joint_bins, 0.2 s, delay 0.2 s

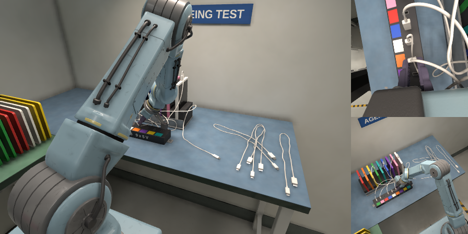R joints 10 46 25 105 28 37 -126, 567 180 866, 1 61 -79, 100 0 1, 14. Torso joints 497. Camera -77 -248 1271, 82 34 -45, 38 -92 0

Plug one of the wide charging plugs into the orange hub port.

128 128 128 128 128 128 128 0 128
